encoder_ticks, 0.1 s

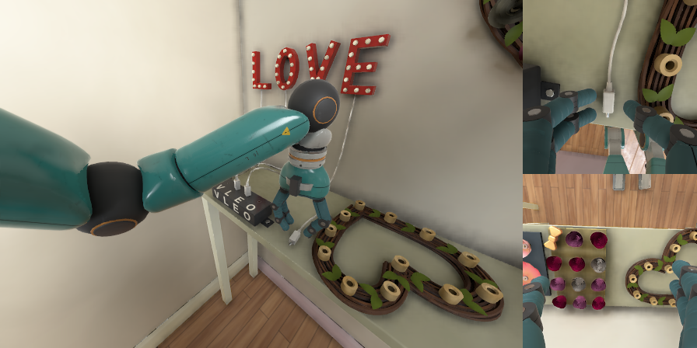R joints 79 64 -58 116 94 -96 -21, 396 -190 242, 0 0 -100, 0 100 0, 126, tips 0 -75 146, 12 74 147, -12 74 147. L joints 37 21 -22 98 -146 114 -49, 435 165 40, 0 -1 -100, 5 -100 1, 28, tips 0 23 145, 12 -22 147, -12 -22 147. Torso joints 487. Base. Head 39 29. Camera 179 57 310, 68 55 -48, 63 -78 0
2944,2778,1392,3372,3115,951,1810,126,0,-75,146,12,74,147,-12,74,147,2468,2291,1798,3162,388,3347,1486,28,0,23,145,12,-22,147,-12,-22,147,487,0,0,2048,2491,2378

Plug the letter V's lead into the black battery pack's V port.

2944,2777,1391,3371,3114,951,1810,126,0,-75,146,12,74,147,-12,74,147,2473,2301,1783,3148,400,3328,1498,26,0,21,144,12,-19,146,-12,-20,146,487,0,0,2048,2490,2378
